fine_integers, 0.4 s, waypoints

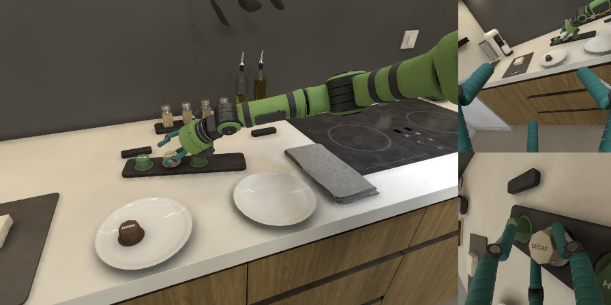R 454 -717 50, 65 -50 -57, -76 -51 -41, 49. L 422 111 294, 26 -96 -9, -96 -27 5, 102. Camera 494 -25 448, -27 -81 -51, -95 32 -2
45446,-71685,4991,22620,-15290,14221,4948,42163,11054,29393,14923,-10807,13164,10200

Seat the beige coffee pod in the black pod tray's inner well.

45446,-71684,4290,22622,-15281,14220,6363,42149,11086,29388,14925,-10804,13164,10199
